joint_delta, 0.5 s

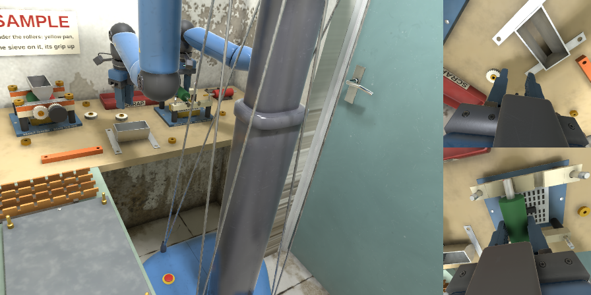R joints -30 5 97 0 -102 30, 413 -22 108, 0 0 -100, 0 -100 0, 37. L joints -2 -10 112 0 -102 -144, 370 208 103, 0 0 -100, -57 82 0, 34. Torso joints 797. Base. Camera -634 500 572, 70 -50 -51, -52 -85 12

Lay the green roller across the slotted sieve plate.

R500498481500521500464 B500500500
